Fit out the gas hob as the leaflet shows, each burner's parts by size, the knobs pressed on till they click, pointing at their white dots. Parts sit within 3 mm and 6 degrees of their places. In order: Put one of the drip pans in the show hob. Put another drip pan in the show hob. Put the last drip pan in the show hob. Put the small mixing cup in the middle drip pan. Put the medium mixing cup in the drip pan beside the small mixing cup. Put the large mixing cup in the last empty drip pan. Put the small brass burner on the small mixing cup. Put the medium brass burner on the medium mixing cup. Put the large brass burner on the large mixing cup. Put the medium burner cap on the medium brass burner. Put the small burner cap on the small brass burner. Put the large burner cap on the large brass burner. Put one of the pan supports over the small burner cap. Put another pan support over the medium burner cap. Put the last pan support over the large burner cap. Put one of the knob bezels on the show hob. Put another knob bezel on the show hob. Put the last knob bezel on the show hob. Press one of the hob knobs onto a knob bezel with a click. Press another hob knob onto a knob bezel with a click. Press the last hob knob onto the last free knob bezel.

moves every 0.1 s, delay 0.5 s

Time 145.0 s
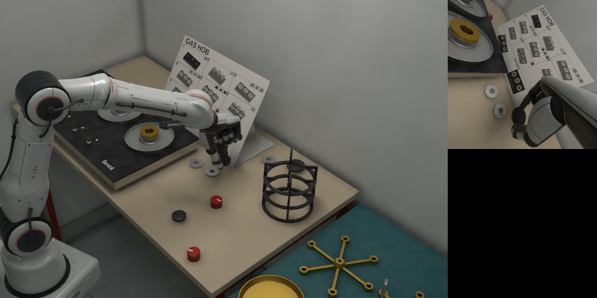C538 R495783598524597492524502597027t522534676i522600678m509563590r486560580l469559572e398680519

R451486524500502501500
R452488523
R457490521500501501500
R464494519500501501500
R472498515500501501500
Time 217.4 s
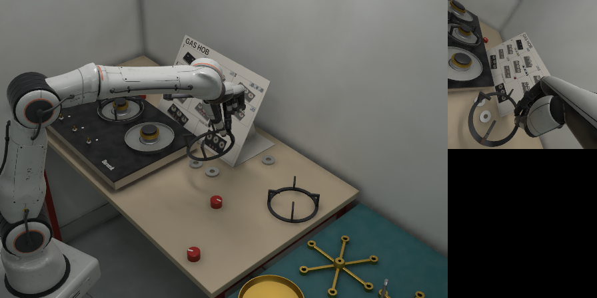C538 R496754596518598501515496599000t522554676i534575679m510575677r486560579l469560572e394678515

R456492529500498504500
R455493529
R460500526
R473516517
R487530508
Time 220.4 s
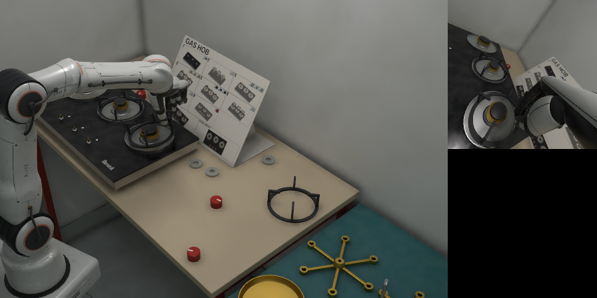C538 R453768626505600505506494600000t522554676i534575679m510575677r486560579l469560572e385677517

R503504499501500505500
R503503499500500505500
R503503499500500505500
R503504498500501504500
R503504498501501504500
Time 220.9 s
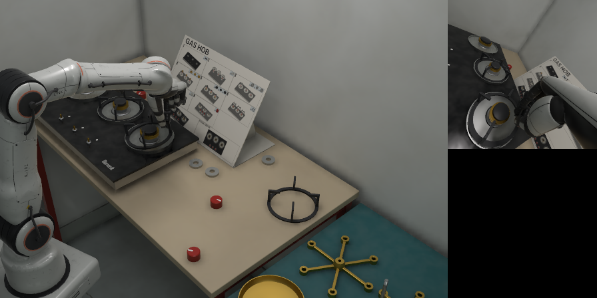C538 R451770626502600505506495600000t522554676i534575679m510575677r486560579l469560572e386677517

R502503499501500503500t502520493i498489496m499492496
Rt500502500i500499500m500499500
R500499499500500501500t500499500i500501500m500501500
Rt500499500i499502500m500501500
Rt500499499i499502499m500502499
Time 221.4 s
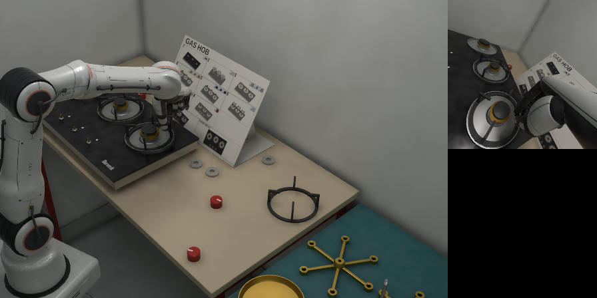C538 R453773626495600506507495600000t521554676i534575679m510575677r486560579l469560572e389678520

Rt500498499i500502499m500502499
Rt500493500i500510500m500509500r500498503l500499502
Rt500491500i500511500m500510501r500497509l501497508
Rt500495501m499508501r500500507l501498505
Rr500499504l501498508
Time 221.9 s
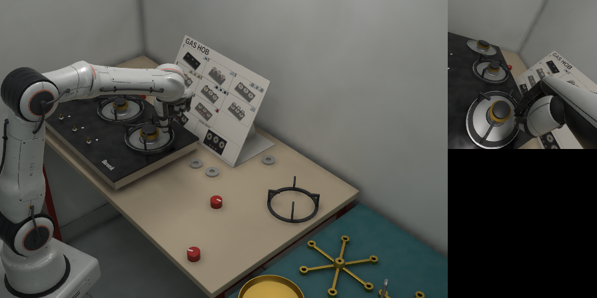C538 R453774626492599506507494600005t521551677i534577679m510577677r486560579l469560572e391678521

Rr500500503l501499506
Rl501499505
Rr500500503
Rr500500503l500500501
Rr500500503
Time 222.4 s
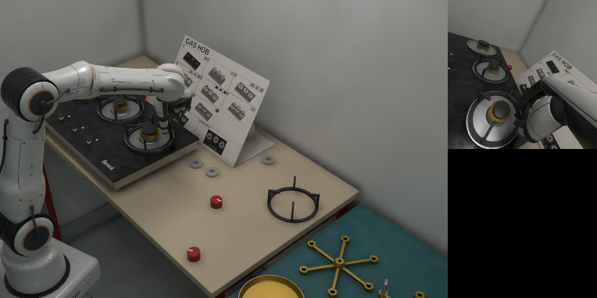C538 R453773626492599506507494600024t521543677i533589678m509588678r486558587l469557578e391678521

Rr500500503
hold
hold
R500500499
hold
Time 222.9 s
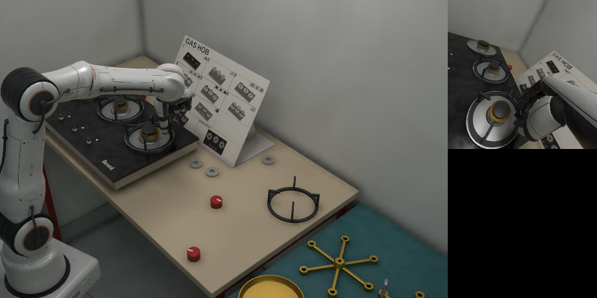C538 R453774626492599506507494600023t521544677i533589678m509588678r486558592l470556584e391678521

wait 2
R500493499
R500487499
R499483499
R499483499
R499486499
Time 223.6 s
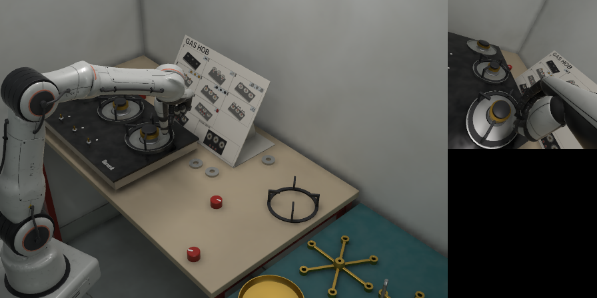C538 R453774626492599506507494600023t521544677i533589678m509588678r486558594l470556584e391678521

R500491499
R500495499
hold
hold
hold
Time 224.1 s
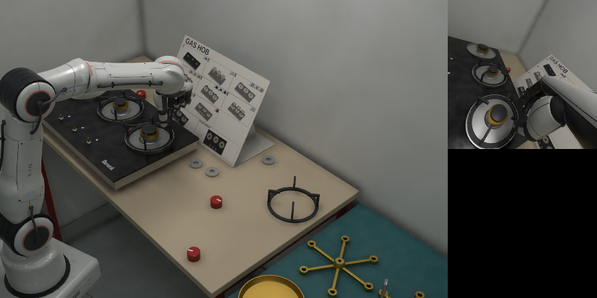C538 R453767626492599506507494600023t521544677i533589678m509588678r486558594l470556584e389678519

Rt500497500i501505500m500501500
Rt499476503i502530500m500518501r499500508l501499502
Rt497447499i500565490m500552497r497514539l501500524
Rt498423483i498577477m498574484r493562562l495529557
Rt499434475i496560472m497569474r494617541l488589553
Rt502460476i496530480m497540478r497611505l485616508
Rt502481484i497512489r503565483l487587474
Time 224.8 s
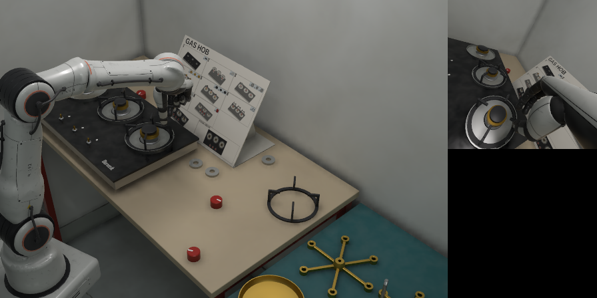C538 R453765626492599506507494600025t521543677i533590678m509589678r486558594l470556584e389678519

Ri499504496m500509493l498538471
Rt501497496i500502498m500506495l501512486
hold
R503500497500502500500t500506504i500495506m500493508r500494506l503495506
R509501492500505500500t500510509i500489511m500488512r500489512l504489513
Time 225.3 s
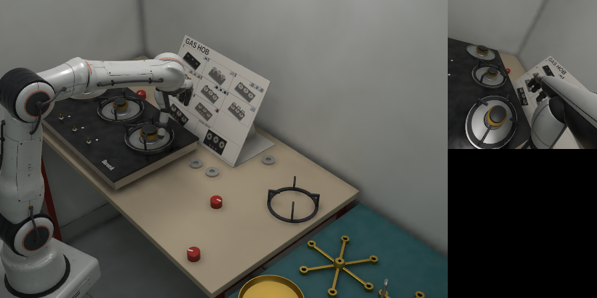C538 R453765626492599506507494600136t518457659i531680652m506676656r479666654l458641646e389678519

R517501486500508499500t500512511i500488512m500488512r500488512l503490512
R524502480501512499500t500511509i500487511m500489510r500488511l502491509
R531503475501516499500t500505504i500495504m500495504r500495505l501497503
R535504471501518498500t500502502i500495504m500495504r500495504l501496504
R538504469501519498500
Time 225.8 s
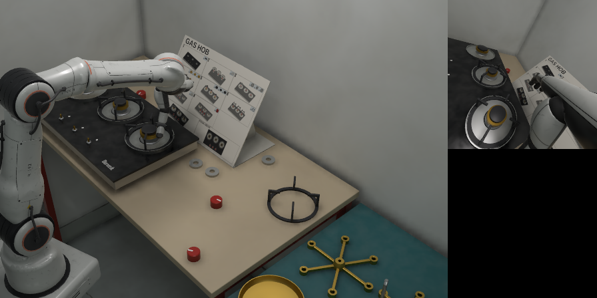C538 R454765626492599506508494599136t521449650i530683649m506684650r482684645l456678617e389678519

R539505468500520498500t500501500
R539505469500520497500t500501500i500499501
R538504470500519497500t500503501
R539504470499520497500t501500501i500499501
R539505470499520497500t501504502i500497501m500498500
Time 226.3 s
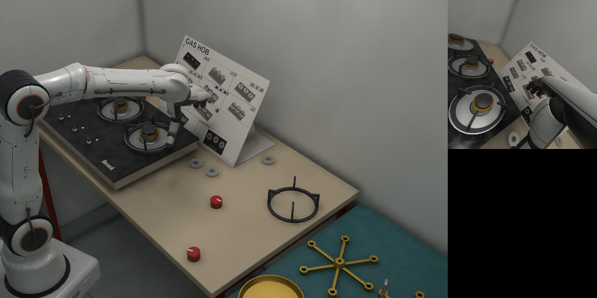C538 R468767615495599510532492594136t521463662i530669663m506668665r483670659l460666631e387677515

R540505471499519497500t501501500i500501500m500501500
R540505472499520497500t500501500i500501500m500501500
R541505473498520497500
R542505473498520497500
R542505474498520497500
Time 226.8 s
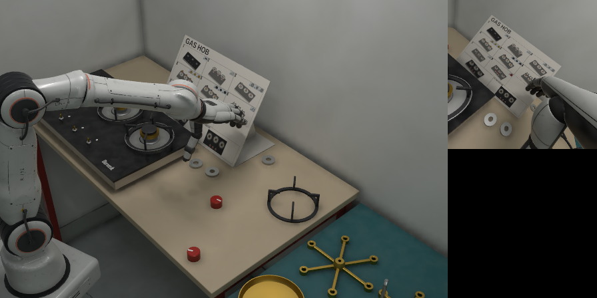C538 R490770598502599511565490575136t521465664i530666665m506666667r483668661l460664633e387677512

R542505474498520496500
R543506476498520496500
R542506478498519497500
R539507480498518497500
R535506483498516497500
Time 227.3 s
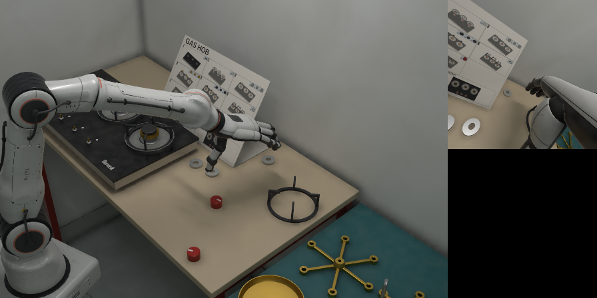C538 R513773583508599509588489546136t521467664i530666666m506667667r483668661l460664633e393678514

R529506487498512497500
R522505491498509497500
R514505494498507498500
R508504497499504498500
R504503498499502499500
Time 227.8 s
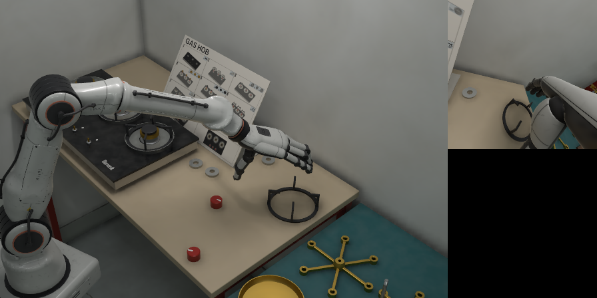C538 R535777570513599503598487513136t521467664i530666666m506667667r483668661l460664633e406682519

R502501499499501499500
hold
hold
hold
hold
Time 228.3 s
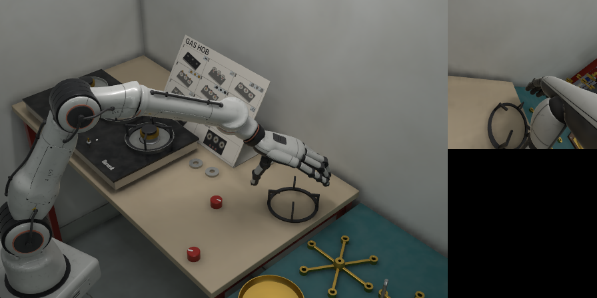C538 R546780565515599499599485497136t521467664i530666666m506667667r483668661l460664633e414687522

hold
R499498500
hold
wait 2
R499504499
R499510499
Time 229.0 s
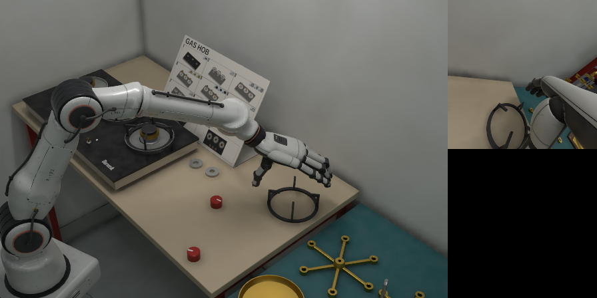C538 R547781565516599498599484496136t521467664i530666666m506667667r483668661l460664633e415687523

R499515499
R499517499
R499518499
R499517500
R499514500
R499511500
R499506499
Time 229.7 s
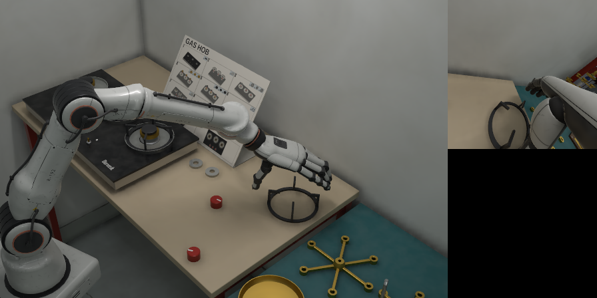C538 R547785565516599498599484496136t521467664i530666666m506667667r483668661l460664633e416688523

R499503499
hold
hold
Rt500503502i500497503m500497503r500498502l500496503
Rt500509505i500491506m500491506r500492506l500491507
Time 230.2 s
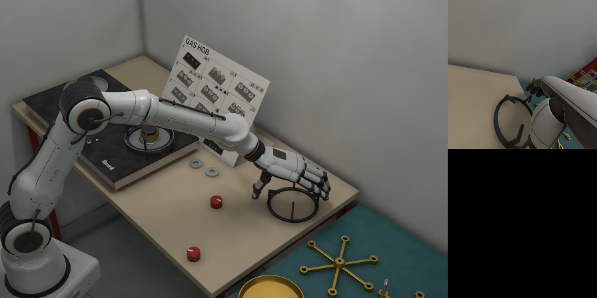C538 R547794565516599498599484496136t521467664i530666666m506667667r483668661l460664633e419690525

Rt500512508i500486509m500487509r500488508l500488509
Ri500486508m500487508r500488508l500490507
Rt501505503i500487506m500501498r500488506l500490507
Rt501506503i500487503r500489504l500490506
Rt501501500i500490501r500489502l500492505
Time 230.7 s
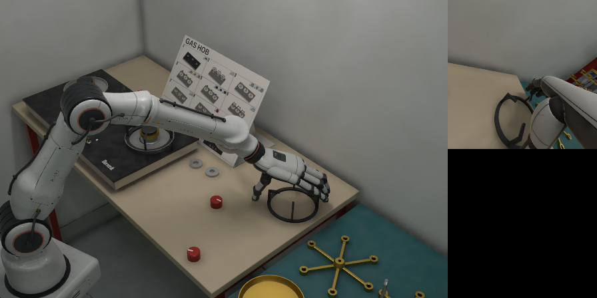C538 R547795565516599498599484496136t521468665i530665667m506665668r483666662l460661636e419690525

Rt500498499i500494501r500489500l500494503
Rt500500499i500499500r499500500l500502499
Rt500510503i500496501m500497501
Rt500502501i500499500m500498502r500497500l500506497
Rt500504503i500497500m500493505r500496500l500499500
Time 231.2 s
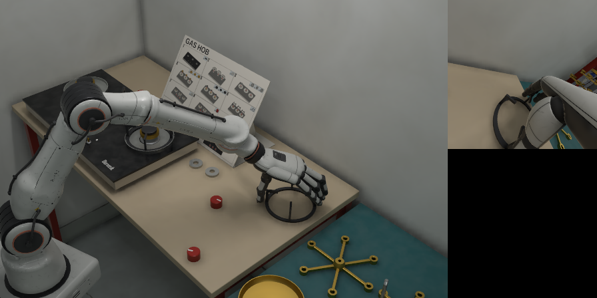C538 R547795565516599498599484496136t521480673i530642678m506660671r483647673l460643648e419690525

Rt500495498m500489506r500496500l500494503
Rm500488505r500497500l500495503
Rt500508502i500498500m500499499r500503500l500500501
Rt499521505i500494501m500502497
Rt499529507i500490502m500500498
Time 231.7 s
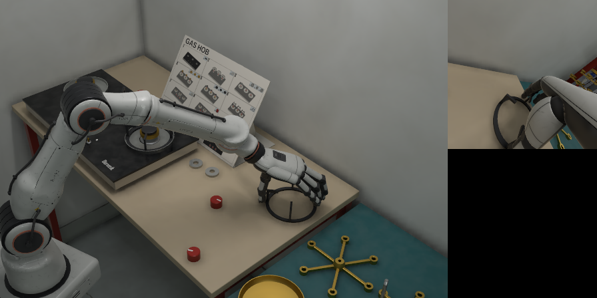C538 R547795565516599498599484496136t522484674i530637678m506659672r482640673l460645647e419690525

Rt500520504i500492501m500493501
Rt500518504i500489500m500480506r500497500l501498501
Rt499514503m501477506r500494500l501495503
Ri500495499
R499498500m502479504
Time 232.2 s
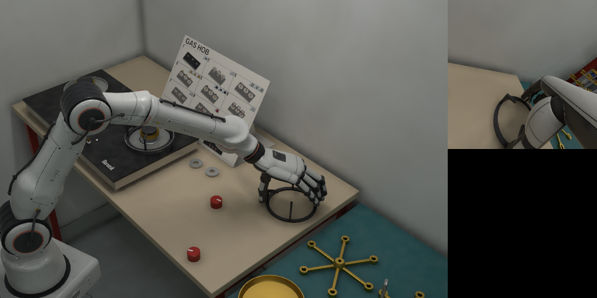C538 R547795565516599498599484496134t522490676i530631679m506659673r482642673l460641649e419690525

R499492500
R498483500
R497471501
R495463503500499500500
R489457507500497500500
